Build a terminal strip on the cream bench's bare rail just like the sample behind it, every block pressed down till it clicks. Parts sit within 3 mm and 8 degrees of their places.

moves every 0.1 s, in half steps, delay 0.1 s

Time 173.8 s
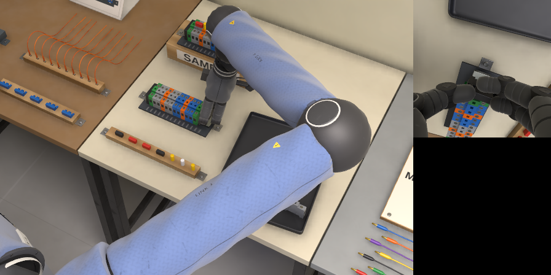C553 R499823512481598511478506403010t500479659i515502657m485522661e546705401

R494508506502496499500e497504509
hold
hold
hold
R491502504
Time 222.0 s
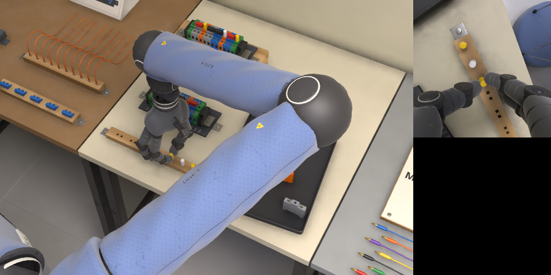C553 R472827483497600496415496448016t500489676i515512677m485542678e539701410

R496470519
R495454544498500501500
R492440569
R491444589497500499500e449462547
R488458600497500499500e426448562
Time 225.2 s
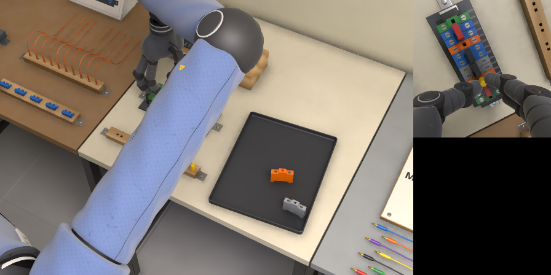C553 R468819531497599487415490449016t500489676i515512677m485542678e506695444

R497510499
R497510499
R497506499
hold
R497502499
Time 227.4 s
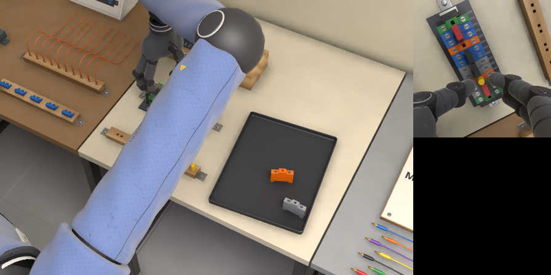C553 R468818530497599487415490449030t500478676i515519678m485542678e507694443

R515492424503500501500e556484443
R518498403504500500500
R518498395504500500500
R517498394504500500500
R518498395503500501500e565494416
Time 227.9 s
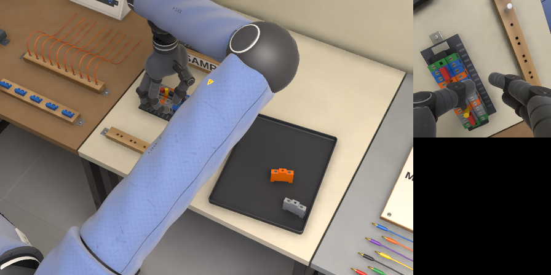C553 R472815514498600491415493448030t500478676i515519678m485542678e521689426

R518502398503500501500e557496418
R518510398503498501500e555502419
R515526412
R512538433502500499500
R504534462
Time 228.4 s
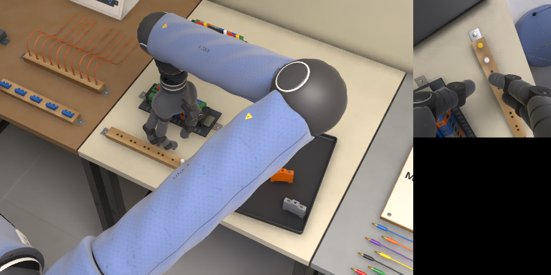C553 R477818485497600495415495448030t500478676i515519678m485542678e536689405

R501522483
hold
R497502499
hold
R497498499
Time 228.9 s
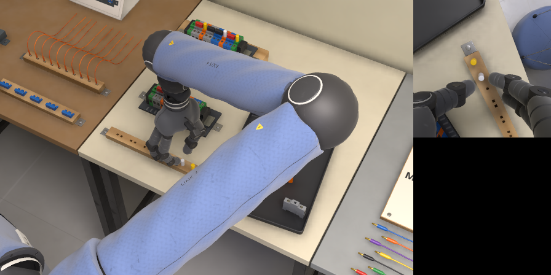C553 R478823480498600496415496448030t500478676i515519678m485542678e539692403

hold
R497504499
R497512499
R497518499
R498520501
R498518501
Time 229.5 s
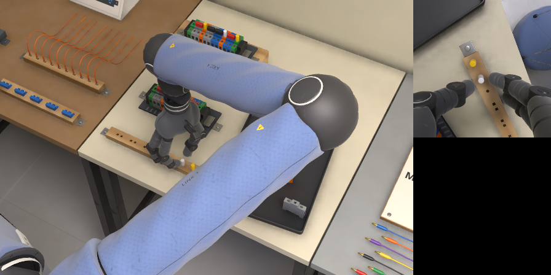C553 R478826479498600496415496448030t500478676i515519678m485542678e540694404

R497512499
R497506499
R497504499
hold
hold
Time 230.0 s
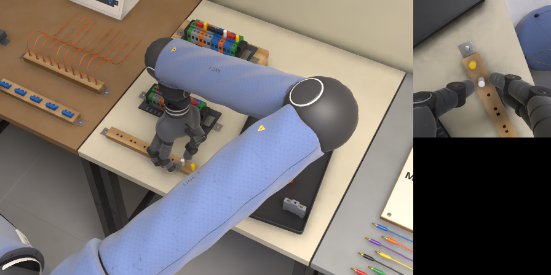C553 R478829479498600496415496448030t500478676i515519678m485542678e540696405

hold
Rt500504501i500495499
hold
Rt500504501i500495500
Rt500506500i500495500
Rt500506499i500495499
Rt500506499i500494498
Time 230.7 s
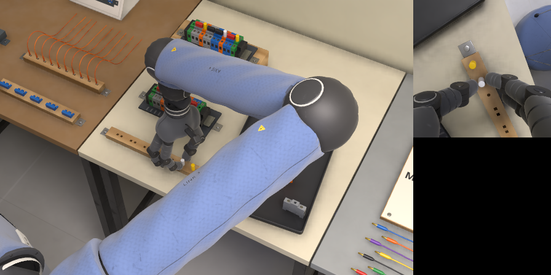C553 R478830479498600496415496448022t500483678i515513677m485542678e540697405

Rt500509497i500494498
Rt500510496i500494498
Rt500511495i500493498
Rt500511495i500493497
Rt500512495i500493497
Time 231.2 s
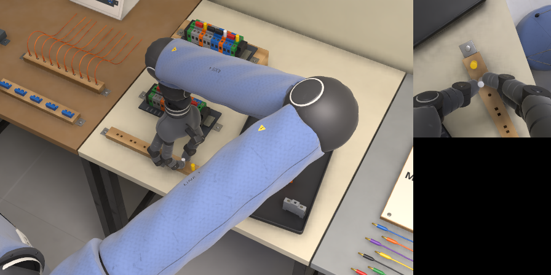C553 R479830480498600496415496448018t500485678i515509676m485542678e540696405

Ri500493497
R494496499i500493497
R494494499
R494488499e500492496
R496480498e498488494
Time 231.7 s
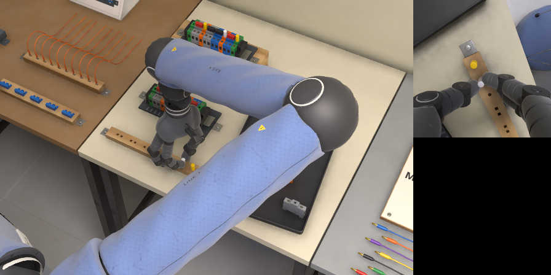C553 R479829480498600496415496448018t500485677i515509676m485542678e540696405

R497474499i500493497e499486491
R497474502e498490494
R498472511e496488498
R500456533498500501500t500507497i500492497e487480506
R502438556t500506498e475470516
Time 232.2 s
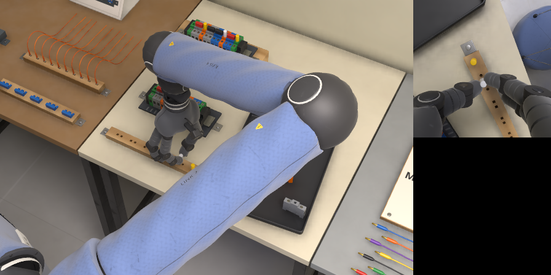C553 R478824480498600496415496448016t500489676i515512677m485542678e539692404

R504440581498500501500t500505499e463474535
R503456598498500501500
R504480607497502502500
R507492610
R508498604
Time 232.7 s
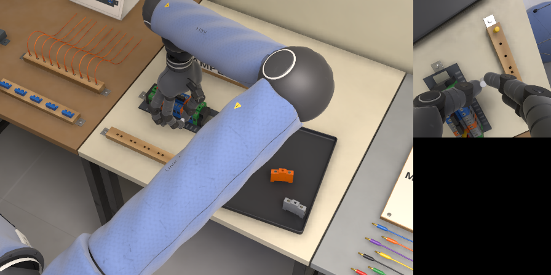C553 R480812501496600493415493448016t500488677i515512677m485542678e529687414

R505498597500500500500e448512571
R501504568
R501510542
R499516517502500499500
R499516506
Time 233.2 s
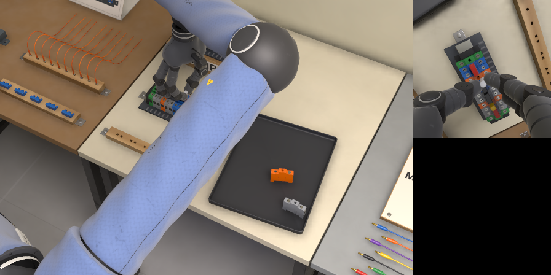C553 R482813521495600492415491449016t500488677i515512677m485542678e519691429

R497510499
hold
hold
R497500499502500496500
R497500499505500492500
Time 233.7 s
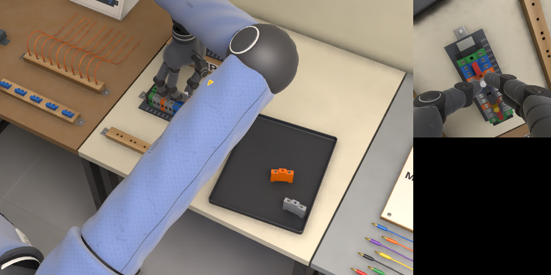C553 R482816523495600492415492449016t500488677i515512677m485542678e519692430

R496500500503500491500
R496500500503500491500
hold
R497502499
R498504501
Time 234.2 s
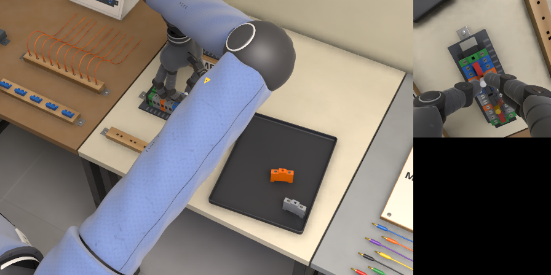C553 R482817523501600495414499449016t500488677i515512677m485542678e518691431

R497504499
R497506499
R497506499
hold
R497500499
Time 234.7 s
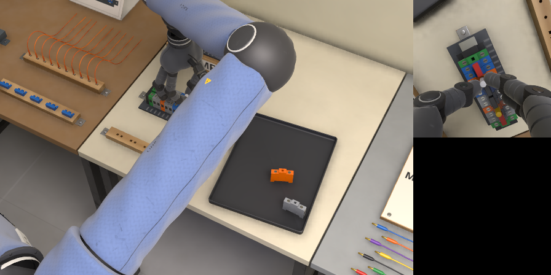C553 R482818523501600495414499449016t500488677i515512677m485542678e518692431

hold
hold
R498502501
R498508501
R497510499
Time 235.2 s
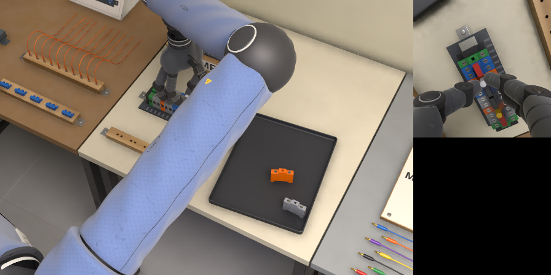C553 R482819523501600495414499449016t500488677i515512677m485542678e518692431

R497510499
hold
hold
R497500499
R497496499
hold
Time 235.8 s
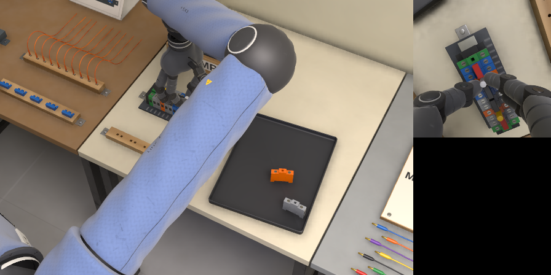C553 R482821523501600495414499449016t500489677i515512677m485542678e519694432

R497496499
hold
hold
Rt500496499i500503500
hold
Ri500503500
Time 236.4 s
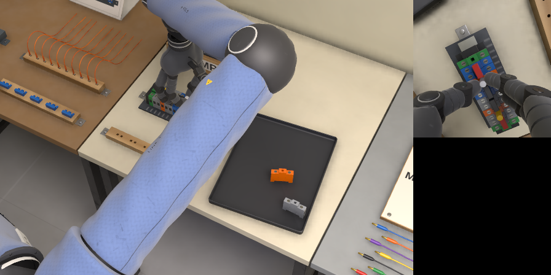C553 R482820523501600495414499449019t500486677i515513677m485542678e519693432

Rt500496499i500503499
Rt500494500i500504500
Rt500494501i500504501
Rt500496501
Ri500501501
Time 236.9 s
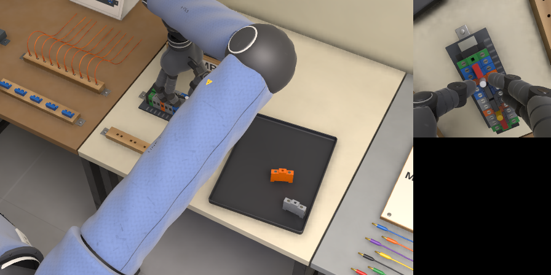C553 R482820523501600495414499449028t500480676i515517677m485542678e519693432

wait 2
R497486499
R498476497
R499472487
R499476469
R502484440499500503500e532484453
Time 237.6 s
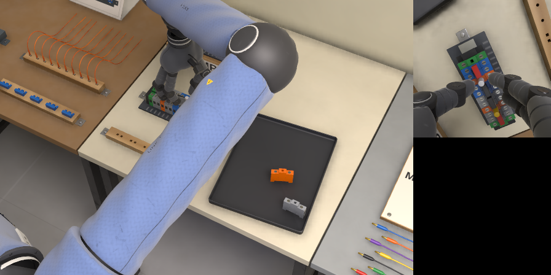C553 R482817522502600495414499449030t500478677i515519678m485542678e519691430

R504492410
R504498392499500503500
R505500385499500503500
R505502385499498503500
R504506388e552500419
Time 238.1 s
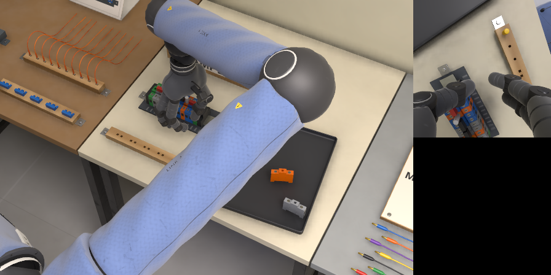C553 R484815496500600496414498448030t500478677i515519678m485542678e531688412

R504522402498500504500e543510434
R503538424
R500540452
R499526477
R498510494
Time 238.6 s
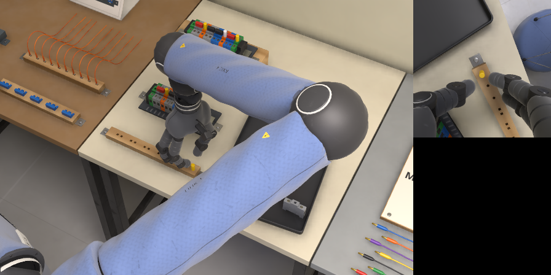C553 R485823476498600496415496448030t500478677i515519678m485542678e542691397

hold
R497498499
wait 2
R497504499
R497512499
R497518499500498500500
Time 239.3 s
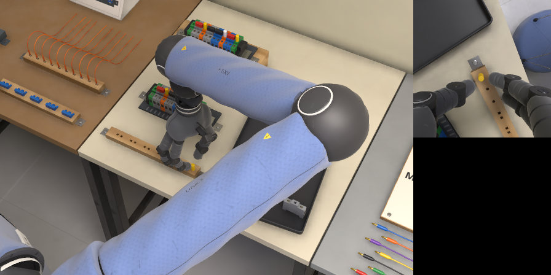C553 R485824476498600495415496448030t500478677i515519678m485542678e542692397

R498518501
R498516501
R497512499
R497508499
R497504499
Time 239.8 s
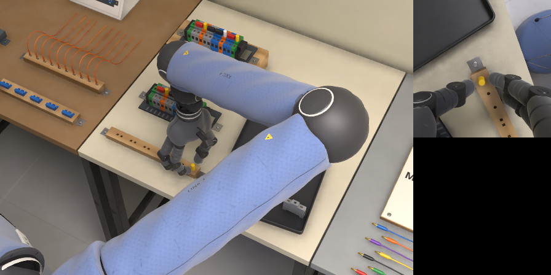C553 R485829476497600495415495448030t500478677i515519678m485542678e543695399

hold
hold
hold
Rt500504501i500495499
hold
Rt500505500i500495499
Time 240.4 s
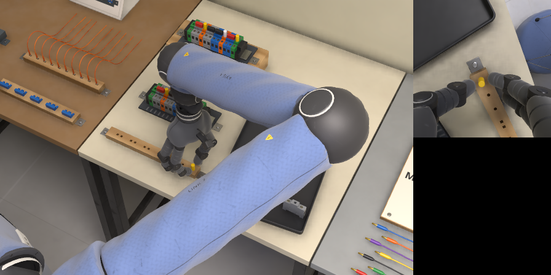C553 R485829476497600495415495448029t500479677i515518678m485542678e543696399

Rt500506499i500495499
Rt500506499i500495499
Rt500506499i500495499
Rt500507499i500495499
Rt500508498i500494499
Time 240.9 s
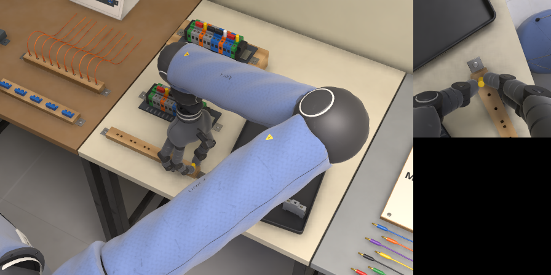C553 R485829476498600496415496448019t500484678i515510676m485542678e543696399

Rt500510497i500494498
Rt500511495i500493497
Ri500493497
Rt500511495i500493497
R494498499t500512495
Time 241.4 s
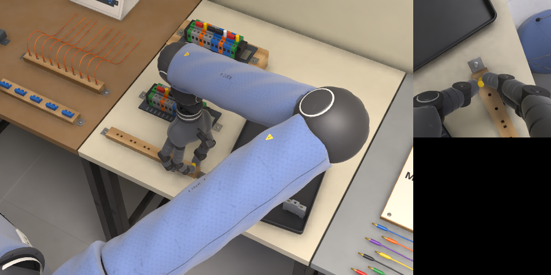C553 R485829476498600496415496447018t500485678i515509676m485542678e543696399

Ri500493497
R494494499
R494490499
R496480498
R497474499t500510495i500492497
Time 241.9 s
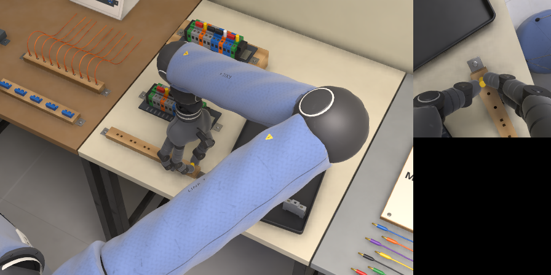C553 R485828476498600496415496447016t500488677i515511677m485542678e543695399

R497474507i500492497e495484496
R499472517t500508496i500492497
R502456544t500507497i500492497
R506442568498502501500t500505498i500492497
R507446588t500504499
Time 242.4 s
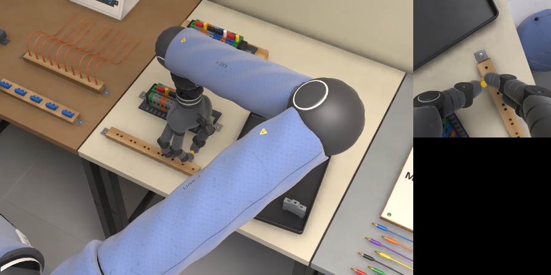C553 R486819482497600496415495447015t500489676i515512677m485542678e541691399

R508460602498500501500e456488561
R509478606497500499500e451496575
R510490608497502499500e451508579
R508498597498502501500e457516573
R506500584
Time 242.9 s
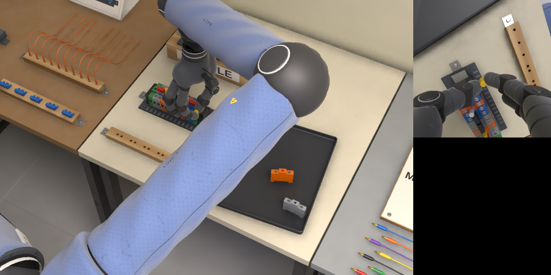C553 R489813508496600492414492449016t500488677i515512677m485542678e529688415

R504502554
R501506528
R501510509
R498514501
R497510499
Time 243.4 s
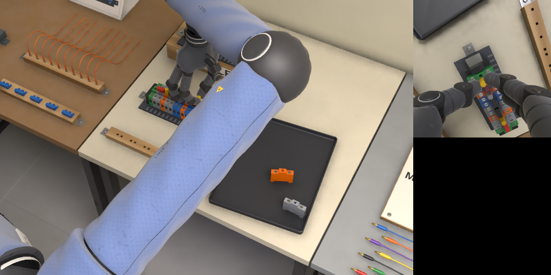C553 R490814518495600492414492449016t500488677i515512677m485542678e524691424

hold
hold
hold
R497500502498500497500
R497502502496500493500
R495504503496500493500
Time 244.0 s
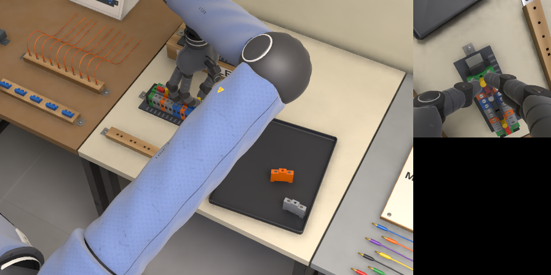C553 R490816518496600492414493449016t500488677i515512677m485542678e523691425

R498504501
R499504498
R499504498
R497506499
R496506500
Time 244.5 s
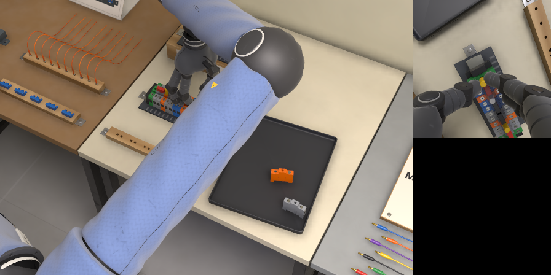C553 R490818518499600490414494449016t500488677i515512677m485542678e521692428

R496504500
hold
hold
hold
R497502499
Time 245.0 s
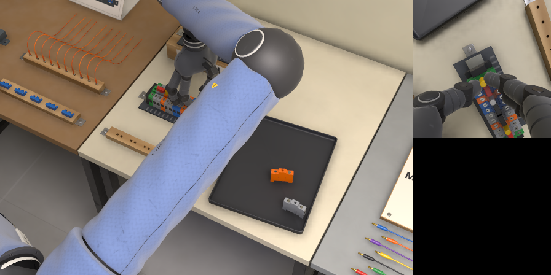C553 R490819519499600490414494449016t500488677i515512677m485542678e521692428

R497508499
R498510501
R498510501
hold
hold
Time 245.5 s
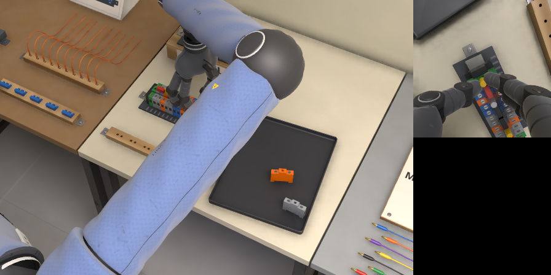C553 R490821519499600490414494449016t500489677i515512677m485542678e522694429

R497500499
R497496499
hold
hold
Rt500496499i500503500m500508501
hold
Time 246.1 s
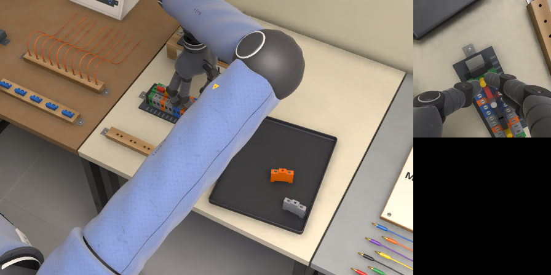C553 R490821519499600490414494449016t500488677i515511677m485542678e522694429

Rt500492502i500506501m500508500
Rt500491503i500507502m500508500
Rt500490503i500507502m500507500
Rt500492501i500507501m500507499
Rt500493500i500506501m500506499
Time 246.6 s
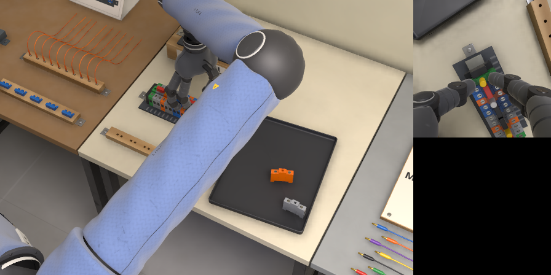C553 R490821519499600490414494449037t500477679i515519679m485554679e522694429

Rt500493500i500506501
Rt500493500i500507501
Rt500492501i500506501
Rt500492500i500506500
Rt500493500i500506500
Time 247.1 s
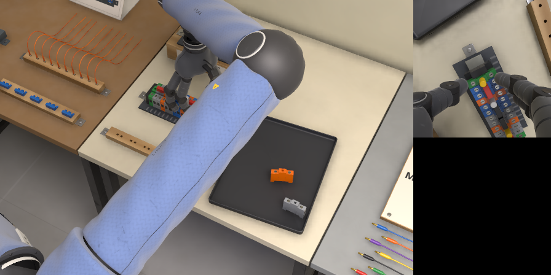C553 R490821519499600490414494449054t500467679i515528680m485560678e522694429

R497496499t500493500i500506500
R497490499t500493500i500506500
R497476499t500493499i500506500
R497450499t500493499i500506500e487472494
R496424500t500493499i500506500e482456488
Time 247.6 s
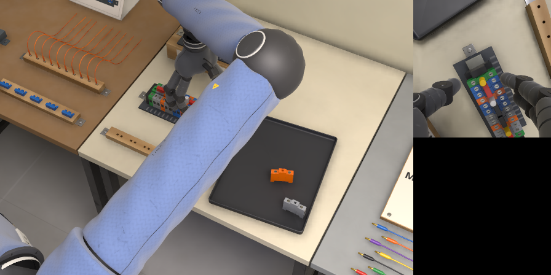C553 R490819518499600490414494449072t500454679i515538680m485560678e522692428

R496404500t500492499i500506500e476444485
R497402495498500501500t500492499i500506500e464424481
R497408481t500492499i500506500e469424470
R497424466t500493499i500506500e490444462
R499454465i500505499e504472466
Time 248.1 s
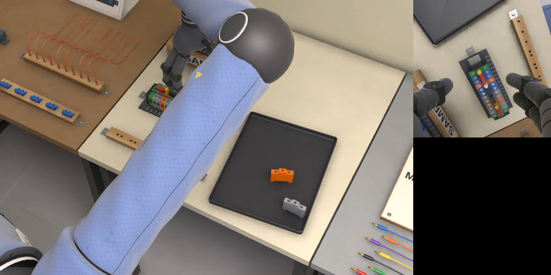C553 R490797517499600490414494449088t500443677i515546680m485560678e515675422

R500478474i500505499
R497496488i500505499
Ri500506499
Ri500506499
Ri500506499
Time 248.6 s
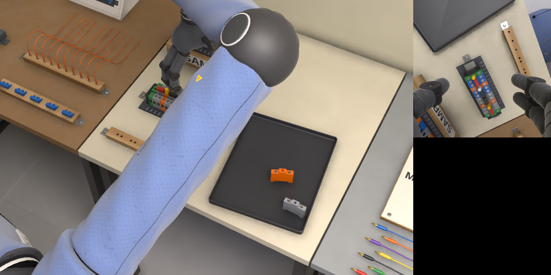C553 R490791511499599490414494449096t500439677i515554679m485560678e516671416

hold
hold
hold
hold
hold
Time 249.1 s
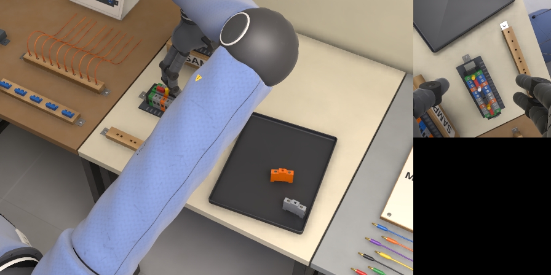C553 R490791511499599490414494449099t500438677i515560678m485560678e516671416

hold
hold
hold
hold
hold
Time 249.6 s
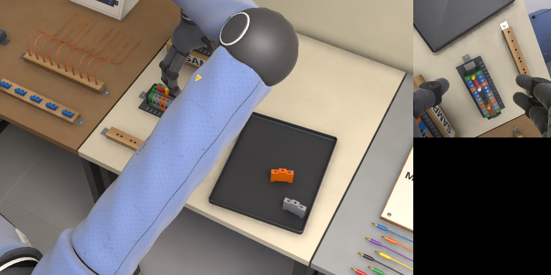C553 R490791511499599490414494449099t500438677i515560678m485560678e516671416

done
